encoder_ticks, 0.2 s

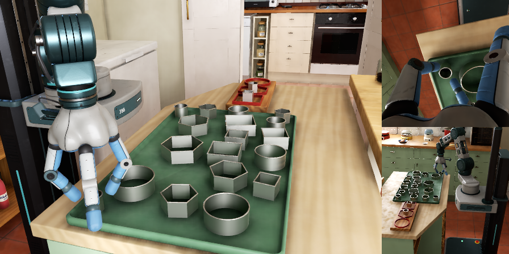R joints 73 -23 20 112 0 48 -84, 339 -437 52, 0 0 -100, 83 56 0, 40, tips 0 -30 157, 124 0 138, 0 30 158, -124 0 138. Torso joints 581. Base. Camera 673 -891 383, -29 88 -38, 95 30 -3
2883,1784,2273,3322,2048,2595,1089,40,0,-30,157,124,0,138,0,30,158,-124,0,138,581,0,0,2048

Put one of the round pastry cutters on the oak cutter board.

2883,1784,2284,3330,2049,2575,1089,40,0,-30,157,125,0,138,0,30,158,-124,0,139,581,0,0,2048
